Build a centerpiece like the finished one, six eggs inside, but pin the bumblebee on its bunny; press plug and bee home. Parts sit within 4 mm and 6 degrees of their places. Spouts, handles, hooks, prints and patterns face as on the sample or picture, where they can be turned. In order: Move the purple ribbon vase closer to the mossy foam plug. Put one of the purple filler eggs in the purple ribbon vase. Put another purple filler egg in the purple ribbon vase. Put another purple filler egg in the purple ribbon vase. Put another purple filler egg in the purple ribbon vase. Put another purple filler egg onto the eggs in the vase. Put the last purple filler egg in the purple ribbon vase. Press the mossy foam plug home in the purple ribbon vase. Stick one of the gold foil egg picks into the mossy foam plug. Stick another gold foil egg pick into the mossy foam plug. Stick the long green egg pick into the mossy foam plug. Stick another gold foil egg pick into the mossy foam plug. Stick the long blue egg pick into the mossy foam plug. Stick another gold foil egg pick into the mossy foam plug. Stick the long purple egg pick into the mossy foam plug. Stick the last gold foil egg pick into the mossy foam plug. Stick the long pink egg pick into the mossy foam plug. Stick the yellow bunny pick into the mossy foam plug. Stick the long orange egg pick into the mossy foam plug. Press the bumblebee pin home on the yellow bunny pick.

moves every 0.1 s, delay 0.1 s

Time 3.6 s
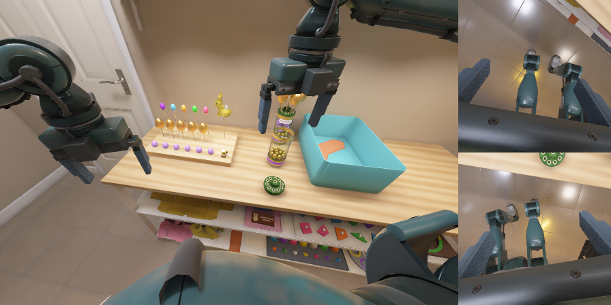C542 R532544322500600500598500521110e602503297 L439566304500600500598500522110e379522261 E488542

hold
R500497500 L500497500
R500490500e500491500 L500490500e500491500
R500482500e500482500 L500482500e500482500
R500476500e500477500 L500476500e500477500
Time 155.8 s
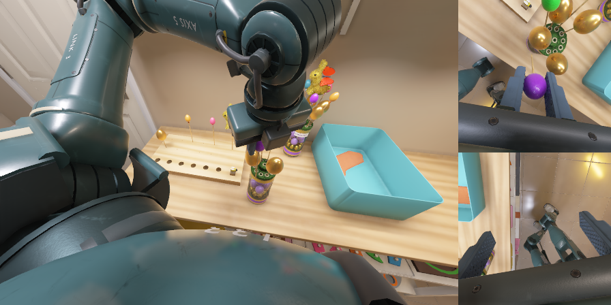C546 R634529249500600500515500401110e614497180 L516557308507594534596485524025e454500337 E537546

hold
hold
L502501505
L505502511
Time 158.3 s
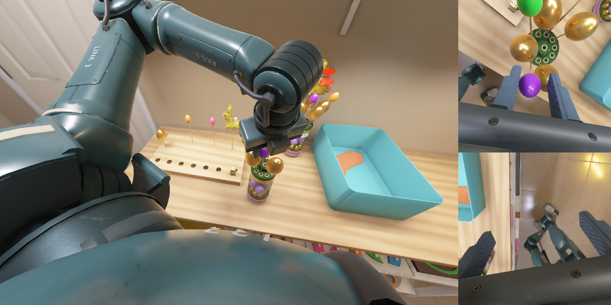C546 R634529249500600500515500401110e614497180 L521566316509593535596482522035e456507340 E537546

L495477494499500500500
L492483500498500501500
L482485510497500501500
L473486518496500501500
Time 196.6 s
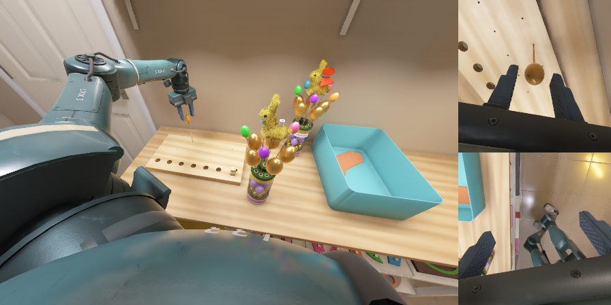C546 R634530249500600500515500401110e614497180 L450603407500600500572500569042e425532338 E537546

L500515500
L500508500
hold
hold
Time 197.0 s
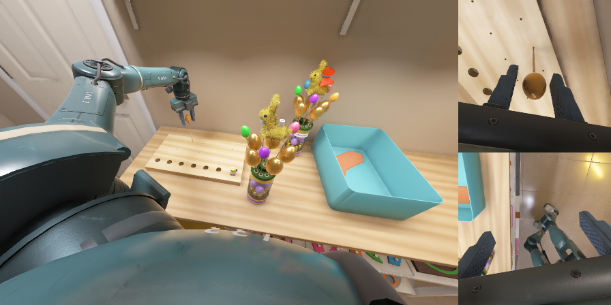C546 R634530249500600500515500401110e614497180 L450609407500600500573500569042e426534339 E537546

L500500500500500500481
hold
hold
hold
L500500500500500500495
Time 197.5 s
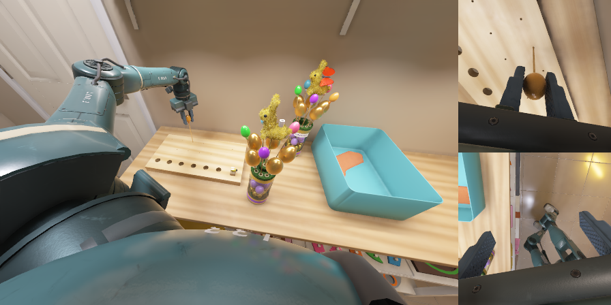C546 R634530249500600500515500401110e614497180 L450609407500600500573500569026e426534339 E537546

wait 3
L500494500
L500486500
L500476500
L501470500e498486498
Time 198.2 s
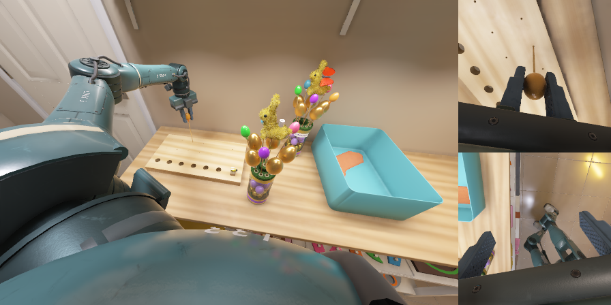C546 R634530249500600500515500401110e614497180 L450605407500600500572500569025e426533339 E537546

L508470501500500501500
L517473501501500502500
L530475499
L541476497502500501500
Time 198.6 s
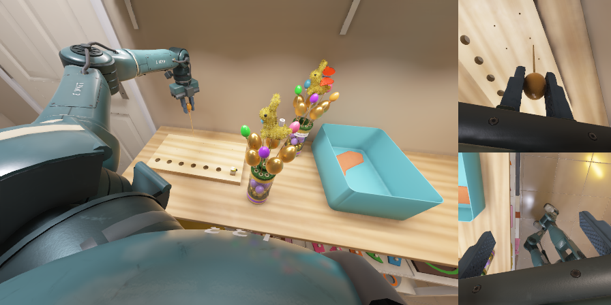C546 R634529249500600500515500401110e614497180 L455592408499600501572500569025e426528338 E537546

L549478494502500502500
L551480491502500502500
L552482489
L551483486501500501500
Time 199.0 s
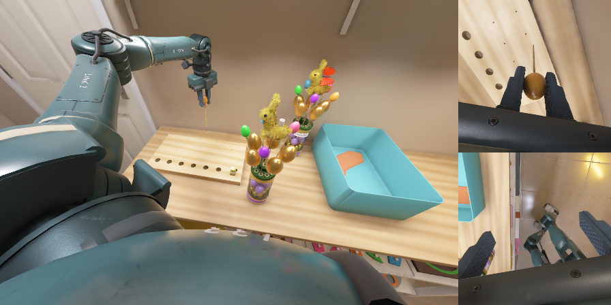C546 R634529249500600500515500401110e614497181 L476583405496600504573500569025e434523341 E537546

L550483483501500501500
L550483481502500501500e526485502
L549483479
L548484477501500501500
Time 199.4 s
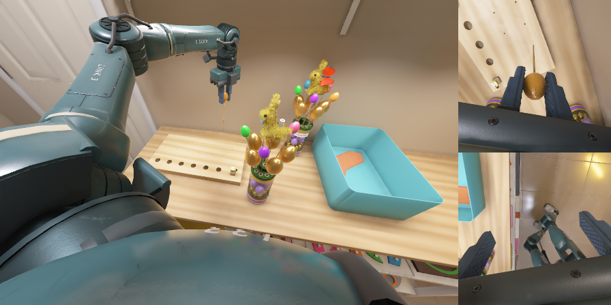C546 R634529249500600500515500401110e614497181 L498575397494600506573500569025e445518342 E537546

L548484474501500501500
L547484472501500501500
L545485470501500501500
L543486468502500501500
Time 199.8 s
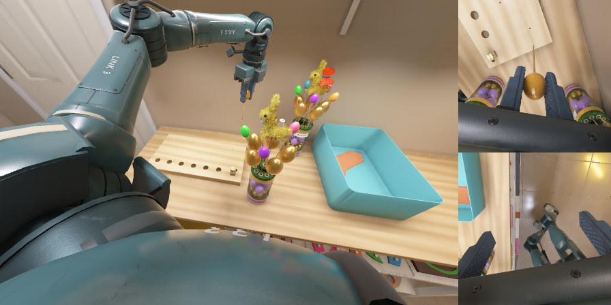C546 R634530249500600500515500401110e614497180 L518568386492599508572500569025e458513342 E537546

L542486466e528486492
L540486464501500501500
L538487461501500501500
L536488459501500501500
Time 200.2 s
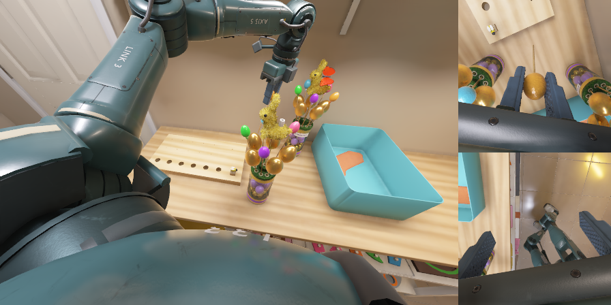C546 R634529249500600500515500401110e614497181 L536562371490599510572500569025e470507339 E537546

L533490457501500501500
L531491454501500501500
L527492452501500501500
L523494450501500501500e522487485
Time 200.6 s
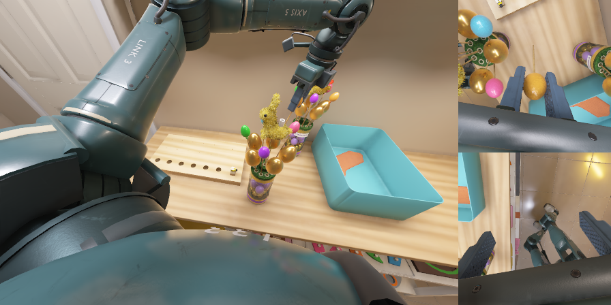C546 R634529249500600500515500401110e614497180 L550558351489599512572500569025e481503334 E537546

L518496448501500501500
L514498446502500502500
L507500446
L500503447501500501500
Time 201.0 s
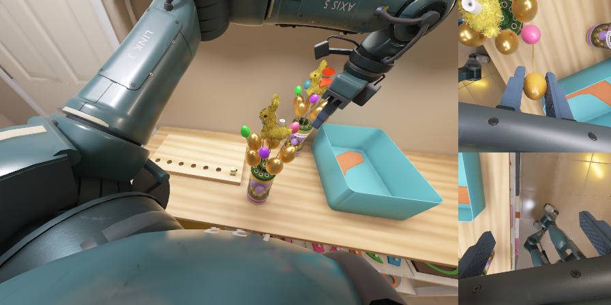C546 R634530249500600500515500401110e614497180 L558557329486598515572500569025e490498328 E537546

L491505456501500501500
L484506466501500502500
L479506481
L478505494500500501500e485494503
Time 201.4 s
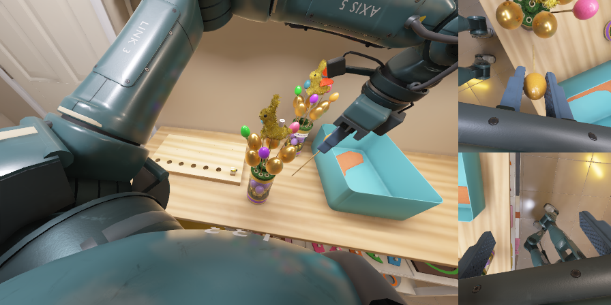C546 R634530249500600500515500401110e614497181 L553559311484597517572500569025e492495324 E537546

L482503503
L487501507
L493500505
hold
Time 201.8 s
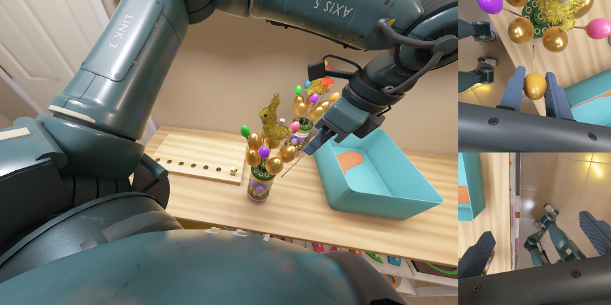C546 R634529249500600500515500401110e614497181 L546559312484597517572500569025e485493326 E537546

hold
L500500501501500500500
L500500501
hold
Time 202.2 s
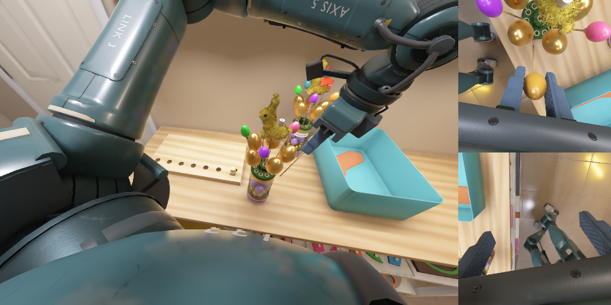C546 R634529249500600500515500401110e614497181 L545560312484597518572500569025e485493326 E537546

L499500502
L496501504
L493502508501500500500
L491503510
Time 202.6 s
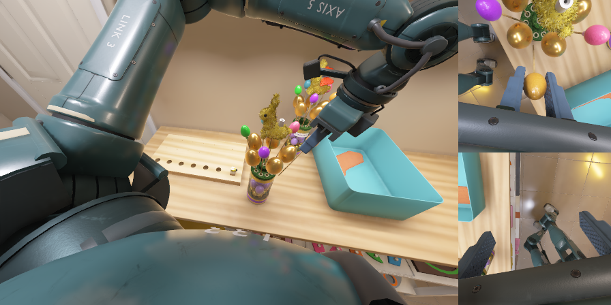C546 R634529249500600500515500401110e614497181 L544560314484597518572499569025e484493327 E537546

L492502508501500500500
L494501506
hold
L499500501
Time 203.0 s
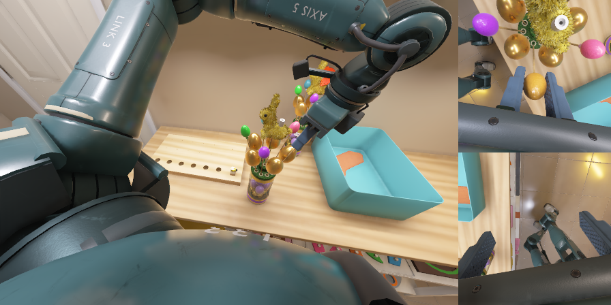C546 R634529249500600500515500401110e614497180 L541561317484597519572498569025e480493328 E537546

hold
hold
L500503500
L499507500
L498509501
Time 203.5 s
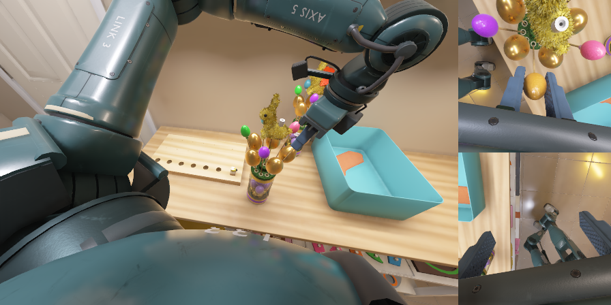C546 R634529249500600500515500401110e614497181 L541561317484597519572498569025e480494329 E537546

L498509502
L498511502
L498514503
L498514503500500500500
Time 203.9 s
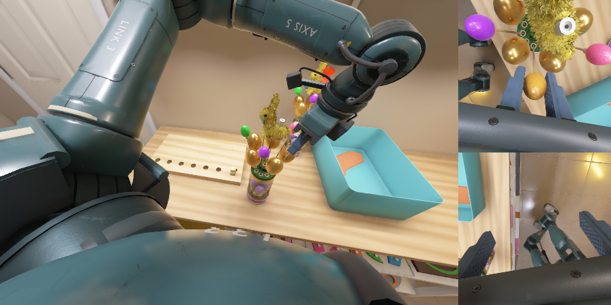C546 R634529249500600500515500401110e614497181 L540566318484597519572498569025e480495330 E537546

L498511502
hold
L500501500
L500501500
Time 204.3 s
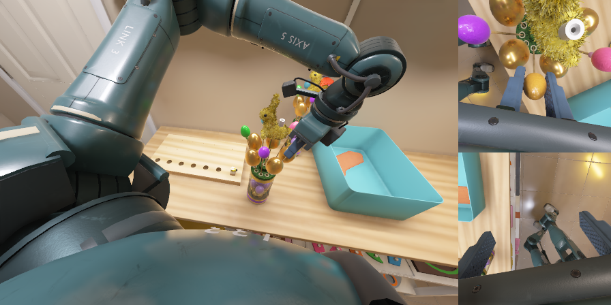C546 R634529249500600500515500401110e614497181 L540570318484597520572498569025e480497331 E537546

hold
L500501500500500500510
hold
hold
hold
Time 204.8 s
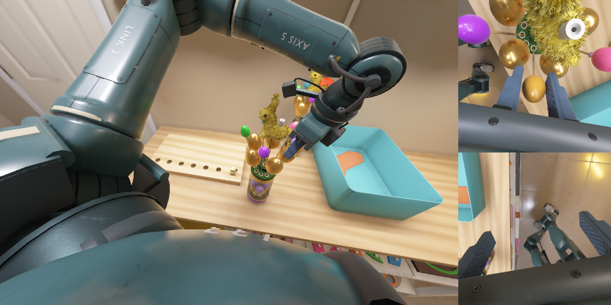C546 R634529249500600500515500401110e614497181 L540570318484597520572498569034e480497331 E537546

L500499500
L501494499
L502487497
L504478495
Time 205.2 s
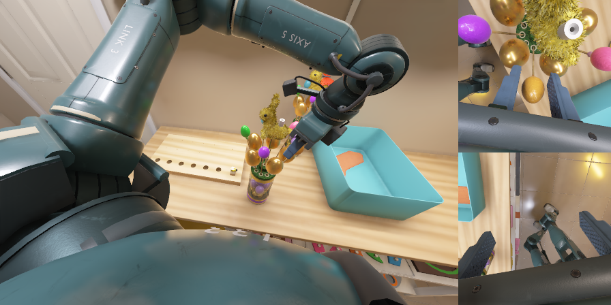C546 R634529249500600500515500401110e614497180 L540568318484597519572498569035e480497331 E537546

L505473495500500499494e500486491
L504477499500499498500
L504482508499498497500
L504483522498496495500
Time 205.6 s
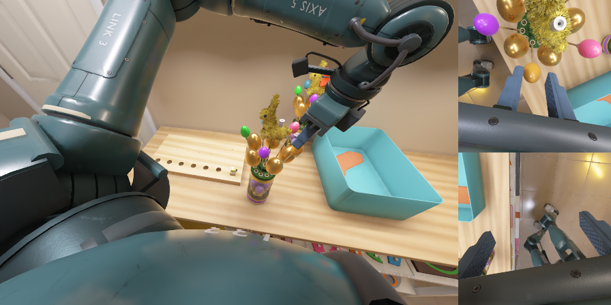C546 R634530249500600500515500401110e614497181 L542559317486597519572497570029e480493328 E537546

L505481535498494493500
L503484546498494491500
L500490551497494491500
L495500553496493491500
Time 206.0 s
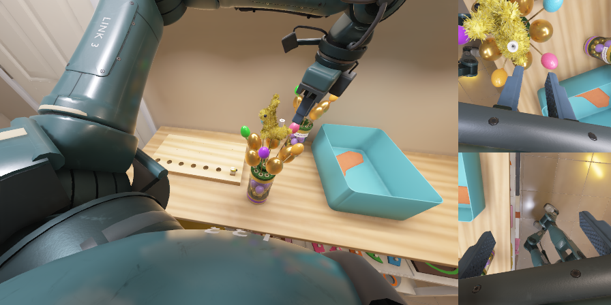C546 R634530249500600500515500401110e614497181 L543551333495599515565492575029e473494331 E537546

L491509553496492490500
L486519548497492490500
L482527543496492490500e470521512
L479535535496493490500e468522510
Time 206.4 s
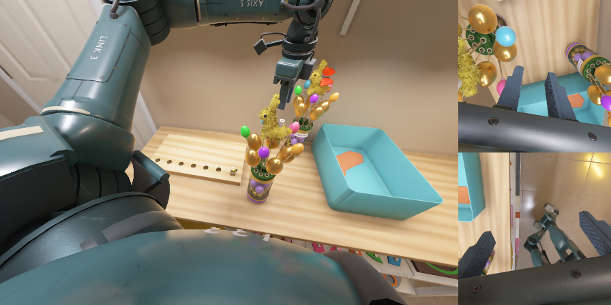C546 R634530249500600500515500401110e614497180 L539557355508599509554488583029e462502337 E537546

L477539528496493491500
L475543519495493491500
L473545512495493491500
L472546504495493491500
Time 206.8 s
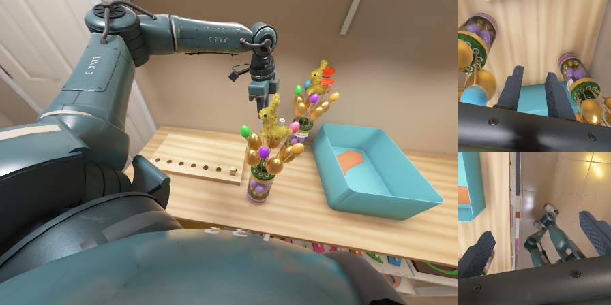C546 R634529249500600500515500401110e614497180 L529574366522598503543488589029e448513341 E537546

L471546497494493492500
L471545490494494492500
L472545484494494492500e464521490
L473543479494494493500
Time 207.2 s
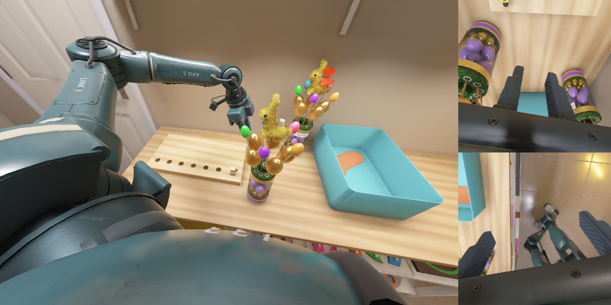C546 R634529249500600500515500401110e614497180 L516594363534594498533491594029e431525340 E537546

L474542477494494493500
L476543477494494493500
L479542481494495494500
L485540490495496495500
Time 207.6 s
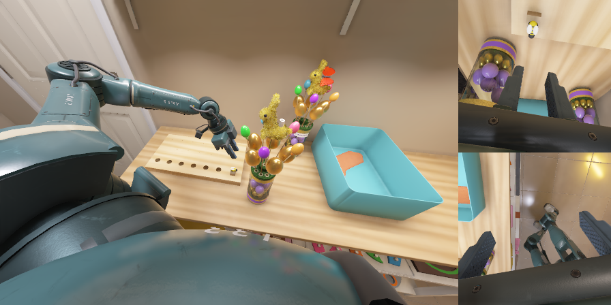C546 R634529249500600500515500401110e614497180 L506612353544590493523496597029e418534334 E537546

L490536499497497496500
L494527504498498498500
L497517505499499499500
L499508504
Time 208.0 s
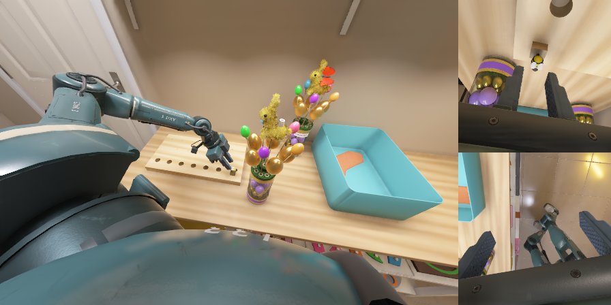C546 R634529249500600500515500401110e614497180 L502626353549587491519500598029e416539333 E537546

hold
hold
hold
L503503499e504497503
L506507498
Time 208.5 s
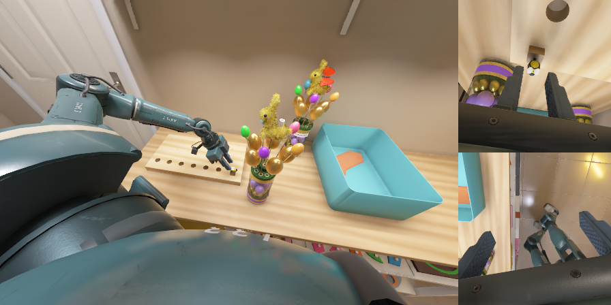C546 R634529249500600500515500401110e614497180 L502627354549587491519500598029e416540334 E537546

L508511498
L508513498500501500500
L507512499
L506509499
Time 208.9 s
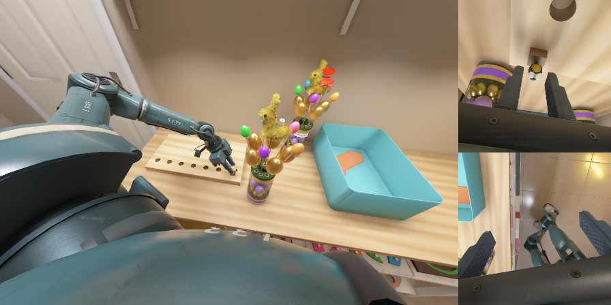C546 R634529249500600500515500401110e614497180 L505631353549587490519500598029e421540336 E537546

L503506499
hold
hold
L499499500500500500480
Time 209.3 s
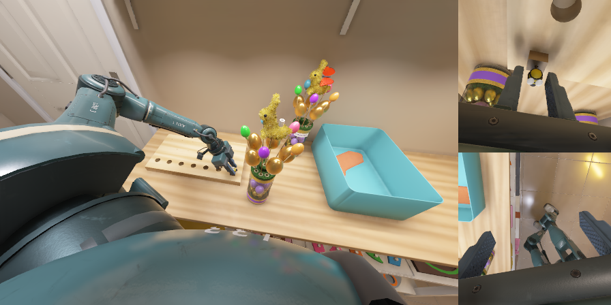C546 R634529249500600500515500401110e614497180 L506634353549587490520500598029e423541337 E537546

hold
L500500500
hold
hold
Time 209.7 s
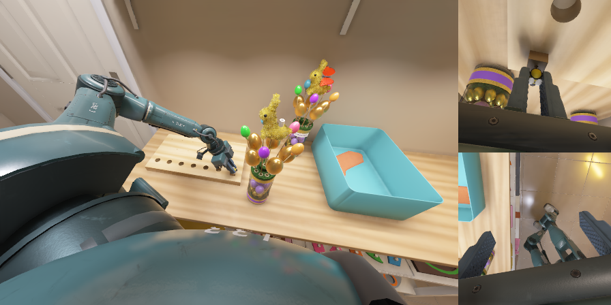C546 R634529249500600500515500401110e614497181 L506634353549587490520500598014e423541337 E537546

L500500500500500500496
hold
hold
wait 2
L500494500
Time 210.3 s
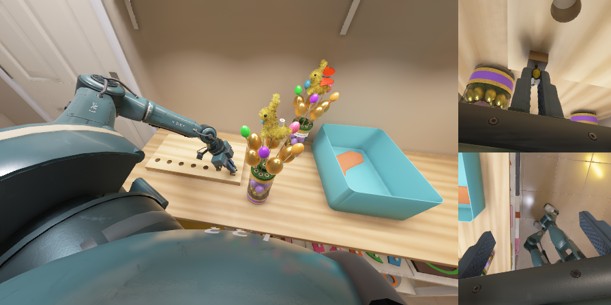C546 R634529249500600500515500401110e614497180 L506634353549587490520500598010e423541337 E537546

L500487501
L500480501
L499475502499499500500
L497472508497495502500
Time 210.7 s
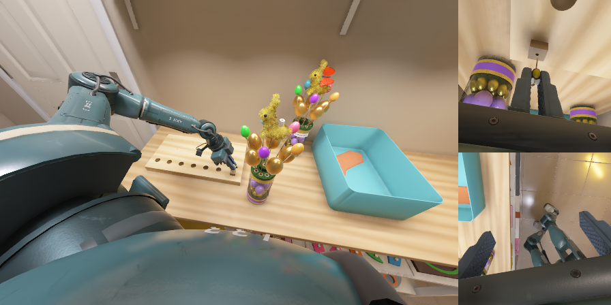C546 R634529249500600500515500401110e614497180 L506627353549587490519500598010e421540336 E537546

L496470513496490505500
L495468518494486507500
L495466521493484507500e503486501
L496466522493484507500
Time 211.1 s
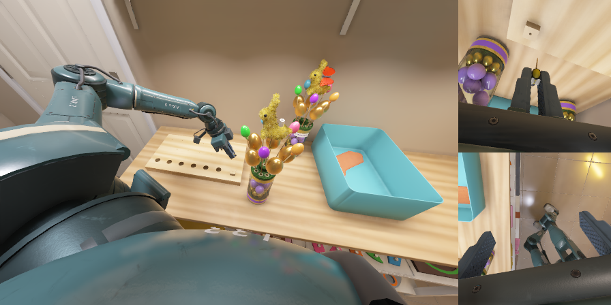C546 R634529249500600500515500401110e614497181 L504614359544590492503508600010e418536335 E537546

L499468521494484508500
L501470519495483508500
L503470517495482508500
L504472514495482507500
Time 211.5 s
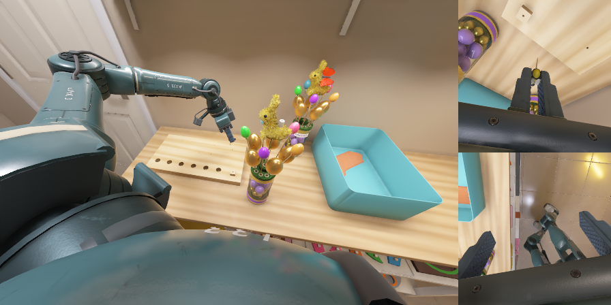C546 R634530249500600500515500401110e614497180 L503601368535593493477515596010e421530336 E537546

L506474512496483507500
L508475510496483507500
L510476508496482507500e520482505
L511477505497482507500
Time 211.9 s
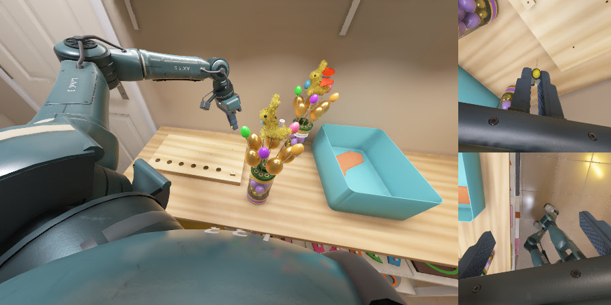C546 R634530249500600500515500401110e614497180 L506589373526596495451518585010e427525338 E537546

L512478503498482508500
L513479501498482507500
L514480499498482507500
L515481498498482507500
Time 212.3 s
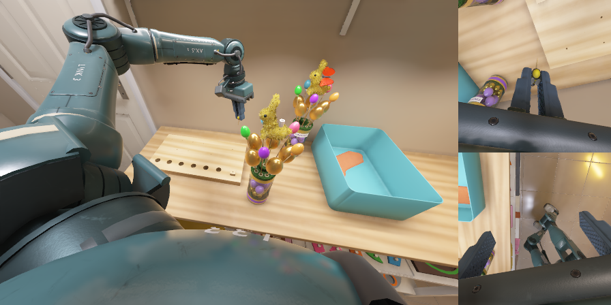C546 R634530249500600500515500401110e614497180 L512580374517599497428514568010e436517340 E537546

L516481496499482506500
L517482494500481506500
L517483492500481506500
L517483490500482506500
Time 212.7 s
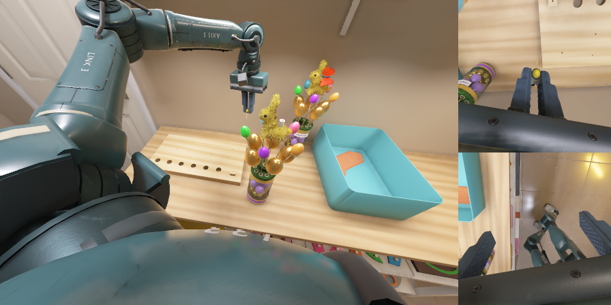C546 R634529249500600500515500401110e614497180 L519572372507600499411507545010e446511340 E537546

L517484490501482506500e526483495
L518485488501481507500
L518485487501481506500
L518486486502482506500
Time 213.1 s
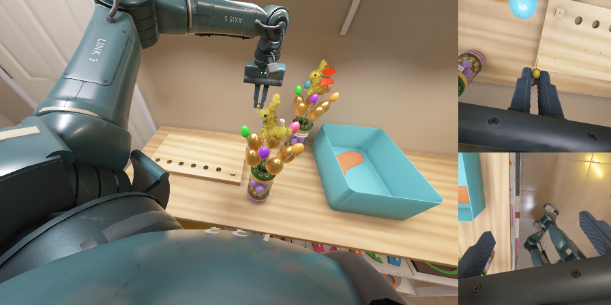C546 R634529249500600500515500401110e614497180 L526565367497600500402497519010e457504338 E537546

L518486485502482506500
L518487484503482505500
L517488483503482505500
L516488482504482506500
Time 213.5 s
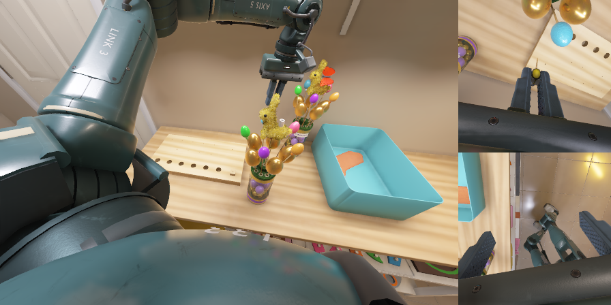C546 R634529249500600500515500401110e614497181 L534559361488599502401489492010e468499335 E537546

L516488482504482506500
L516489481504482505500
L514490481505482505500
L513491481506482505500
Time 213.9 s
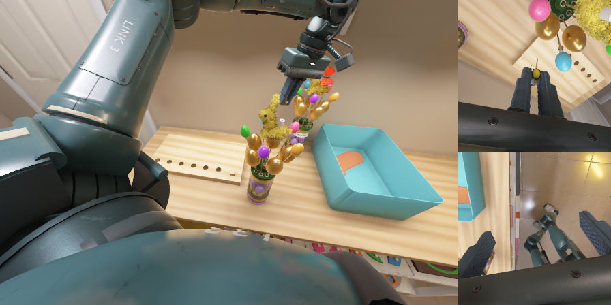C546 R634529249500600500515500401110e614497180 L540554353479598504408481465010e479495330 E537546

L512491481506482505500
L511491480506482505500
L510491480506482505500
L508492480507483505500e519493482
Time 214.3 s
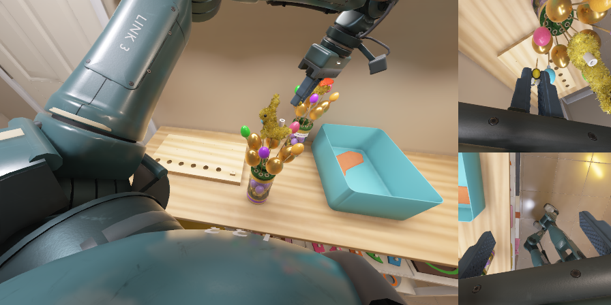C546 R634529249500600500515500401110e614497180 L546550344470595506423479440010e489492324 E537546

L506493481507483505500e517493482
L504493482508483505500
L502493482508483505500
L499494483508483505500
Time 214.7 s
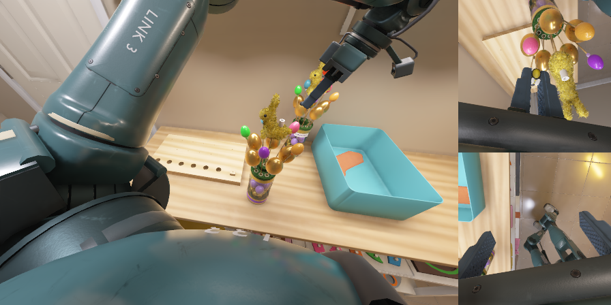C546 R634529249500600500515500401110e614497181 L548547336460591508443482420010e496489316 E537546

L497494485509483504500
L495495487510484504500
L492496488509484504500
L490496491508486504500
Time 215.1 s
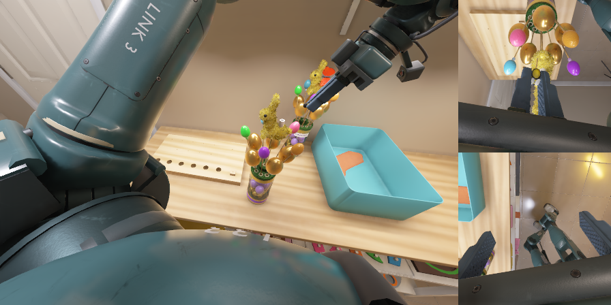C546 R634529249500600500515500401110e614497181 L546545330452587509466491406010e500487311 E537546

L490498494507488504500
L490499497505492503500
L492500499503496501500
L495500500
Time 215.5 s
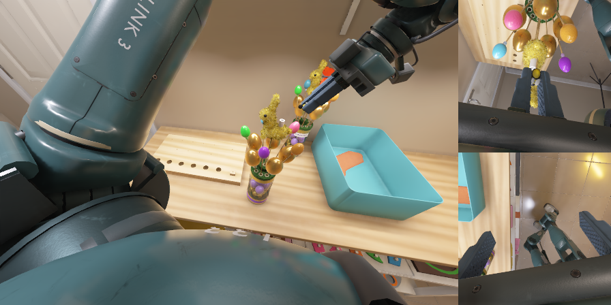C546 R634529249500600500515500401110e614497180 L542544328447584510481499402010e499484308 E537546

hold
hold
hold
L495501501
L489501502501500500500
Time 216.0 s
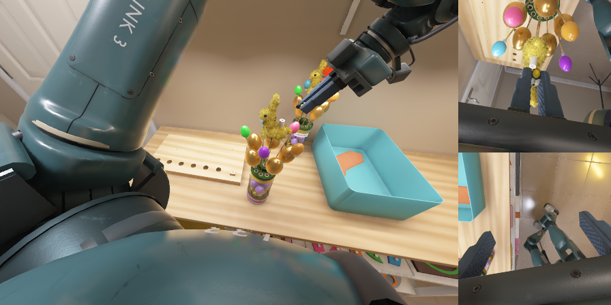C546 R634529249500600500515500401110e614497180 L541544328447584510481500402010e498484308 E537546

L483501504
L480501505501500500500
L483503504501500500500
L488504502
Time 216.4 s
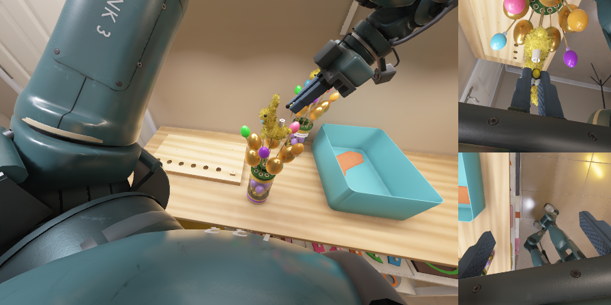C546 R634529249500600500515500401110e614497180 L535544329447584511481501402010e492481309 E537546

L494506501
L498507501
L500508501
L500508500
